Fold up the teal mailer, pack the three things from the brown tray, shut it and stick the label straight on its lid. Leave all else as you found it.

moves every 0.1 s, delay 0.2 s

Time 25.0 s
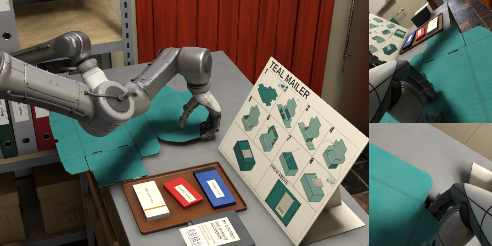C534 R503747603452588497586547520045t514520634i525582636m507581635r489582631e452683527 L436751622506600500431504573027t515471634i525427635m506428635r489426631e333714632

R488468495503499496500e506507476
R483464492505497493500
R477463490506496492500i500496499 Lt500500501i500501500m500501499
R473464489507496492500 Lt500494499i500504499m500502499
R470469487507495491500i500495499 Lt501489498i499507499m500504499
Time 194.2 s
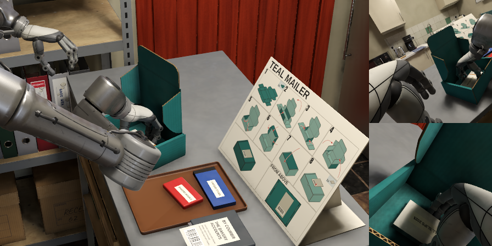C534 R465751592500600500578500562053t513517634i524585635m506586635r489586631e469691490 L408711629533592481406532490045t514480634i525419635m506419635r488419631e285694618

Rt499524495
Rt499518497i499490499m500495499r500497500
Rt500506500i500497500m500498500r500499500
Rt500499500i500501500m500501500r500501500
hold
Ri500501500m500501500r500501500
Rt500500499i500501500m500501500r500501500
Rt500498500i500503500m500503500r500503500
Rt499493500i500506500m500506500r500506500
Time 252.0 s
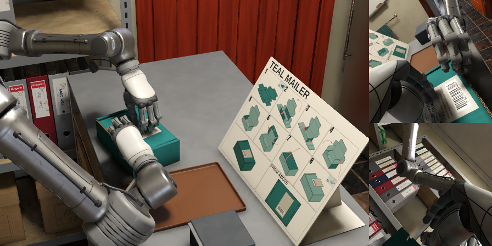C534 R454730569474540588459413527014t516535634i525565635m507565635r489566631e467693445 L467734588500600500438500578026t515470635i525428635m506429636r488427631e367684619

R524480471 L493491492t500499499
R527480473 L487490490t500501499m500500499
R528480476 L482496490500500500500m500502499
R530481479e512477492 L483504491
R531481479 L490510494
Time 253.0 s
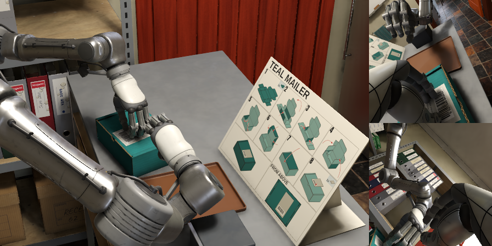C534 R479714546473540588459413527014t516535634i525565635m507565635r489566631e475673429 L460734582500600500438500579025t515471634i525429635m506429635r488427631e361687620

L494489497
R498498500 L488490493
L485496492
L487503492
L492510495
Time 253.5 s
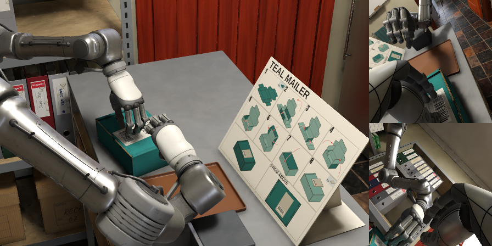C534 R480714546473540588459413527014t516535634i525565635m507565635r489566631e475673429 L457731581500600500438500579025t515470634i525429635m506428635r488427631e359687621

L497513499
L499510500
L498506500
hold
hold
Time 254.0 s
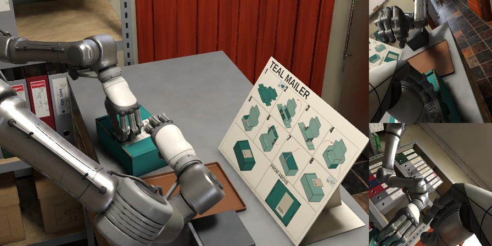C534 R479714546474540588459413527014t516535634i525565635m507565635r489566631e475673429 L455735579500600500438500579025t515470634i525429635m506429635r488427631e357690620

L497486506
L495467513i500499500m500499501
L494459523
L491464529
L493478521
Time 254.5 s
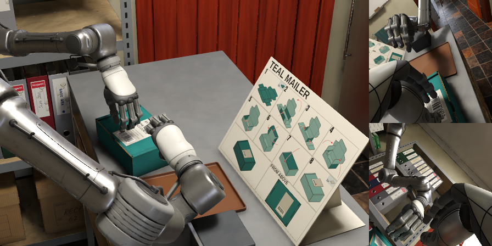C534 R480714546473540588459413527014t516535634i525565635m507565635r489566631e475673429 L454726583500600500438500579026t515470634i525429635m506428636r488427631e356687623

hold
hold
hold
R499490495t500498500i500502500m500502500r500502500 L493494507t500502500i500499500m500499499r500499500
R499481491t499495500i500506500m500506500r500506500 L486488514t499505500i500495500m500495499r500495500
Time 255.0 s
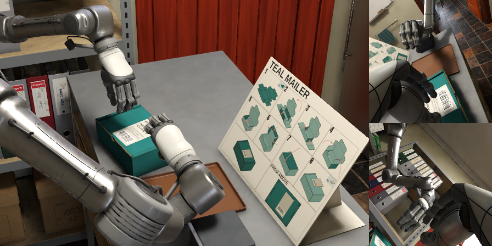C534 R480714546474540588459413527014t516535634i525565635m507565635r489566631e475673429 L453719590500600500438500579026t515470634i525428635m506428636r488427631e355681629

R499478490t499491500i500509500m500509500r500509500 L483486517t499509500i500492500m500492500r500492500
R500478490t498489500i500511500m500511500r500511500 L484487516t498510500i500489500m500489500r500489500
R500478489t498489500i500511500m500511500r500511500 L485487516t498511500i500489500m500489500r500489500
R501478489t498489500i500511500m500511500r500511500 L486487516t498511500i500489500m500489500r500489500
R501478490t498489500i500511500m500511500r500511500 L486487516t498511500i500489500m500489500r500489500
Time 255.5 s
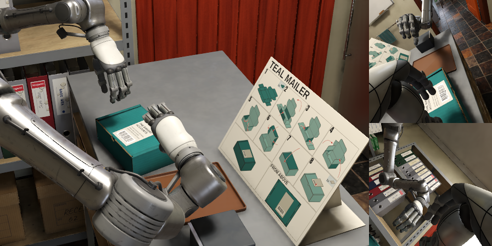C534 R480703541474540588459413527037t514524634i525578635m507578635r489578631e476665422 L445712598500600500438500579048t513481634i525417635m506417635r488416631e347677634

R500479491t498489500i500511500m499511500r500511500 L485488515t498511499i500489500m500489500r500489500
R499487494t498489500i500511500m499511500r500511500 L490492510t498511499i500489500m500489500r500489500
Rt498489500i500511500m500511500r500511500 Lt498512500i500489500m500489500r500489500
Rt498489499i500511500m500511500r500511500 Lt498512500i500489500m500489500r500489500
Rt498489499i500511500m500511500r500511500 Lt498511500i500490500m500489500r500490500
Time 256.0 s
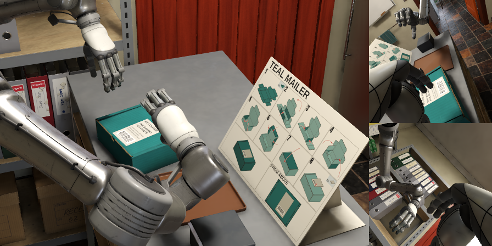C534 R481695537474540588459413527068t512509634i525593636m506593635r489594631e476659417 L440707604500600500438500579079t511496634i525401636m507401635r488401631e342674638

R498499500t498488499i500509500m500511500r500511500 Lt499508499m500491500r500491500
Rt498489499i500511499m500511500r500510500 Li500496499
Ri500506500r500507500 L497499501
Ri500504499
hold
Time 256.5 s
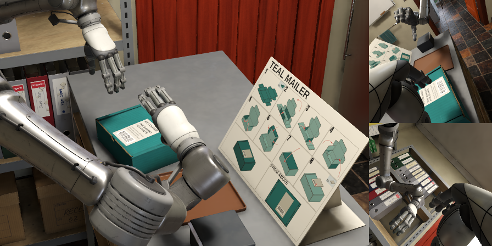C534 R481695537474540588459413527104t509490633i525612635m506612635r489612632e476659417 L440707604500600500438500579104t509511633i525390636m507387635r488386631e342674638

hold
hold
hold
hold
hold
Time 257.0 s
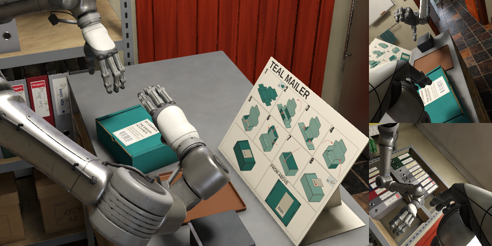C534 R481695537473540588459413527104t509490633i525613635m506613635r489613632e476659417 L440707605500600500438500579104t509511633i525391636m507387635r488386631e342674638

hold
hold
hold
hold
hold
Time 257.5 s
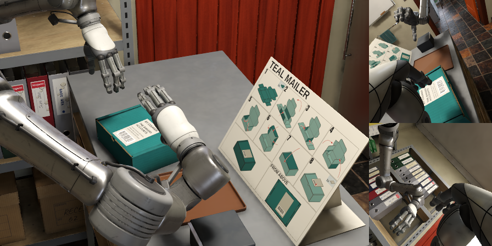C534 R481695537474540588459413527104t509490633i525613635m506613635r489613632e476659417 L440707605500600500438500579104t509511633i525391636m507387635r488386631e342674638

done
